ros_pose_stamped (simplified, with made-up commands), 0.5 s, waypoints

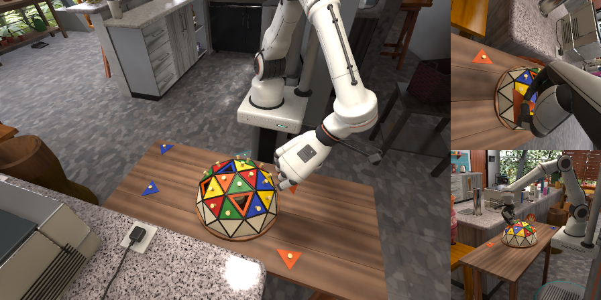R 514 193 202, -35 -18 -92, 80 -57 -20, 1, tips 24 49 155, 26 80 157, 9 63 92, -14 60 82, -31 59 74. Base. Camera 1008 186 789, -65 -29 -70, -36 93 -4
pose: {position: {x: 0.5143, y: 0.1929, z: 0.2015}, orientation: {x: -0.862, y: -0.466, z: 0.201, w: 0.005}}
gripper: {position: 0.0007}
thumb: {thumb_x: 0.0242, thumb_y: 0.0494, thumb_z: 0.1545}
index: {index_x: 0.0258, index_y: 0.0797, index_z: 0.1569}
middle: {middle_x: 0.0095, middle_y: 0.0631, middle_z: 0.0917}
ring: {ring_x: -0.0142, ring_y: 0.0604, ring_z: 0.0816}
little: {little_x: -0.0306, little_y: 0.0586, little_z: 0.0742}
base: {forward: 0.0000, left: 0.0000, turn_left: 0.000}

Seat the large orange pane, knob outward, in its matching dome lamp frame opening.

pose: {position: {x: 0.6172, y: 0.0978, z: 0.1944}, orientation: {x: -0.811, y: -0.501, z: 0.300, w: 0.017}}
gripper: {position: 0.0000}
thumb: {thumb_x: 0.0250, thumb_y: 0.0529, thumb_z: 0.1532}
index: {index_x: 0.0264, index_y: 0.0759, index_z: 0.1552}
middle: {middle_x: 0.0095, middle_y: 0.0629, middle_z: 0.0916}
ring: {ring_x: -0.0143, ring_y: 0.0608, ring_z: 0.0814}
little: {little_x: -0.0298, little_y: 0.0581, little_z: 0.0746}
